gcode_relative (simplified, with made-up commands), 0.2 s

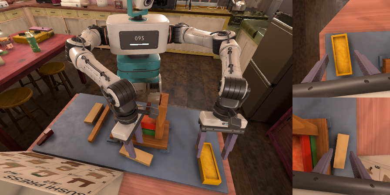R 626 -52 80, 7 12 -99, 88 -48 0, 54. L 684 216 85, 27 -5 -96, -20 -98 0, 82. Base. Camera 906 -54 582, -74 9 -67, 11 99 2

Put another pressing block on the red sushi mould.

T1 G91 G1 X0.3 Y-0.2 Z-3.1 A0.0 B0.2 C-0.5 S53.7
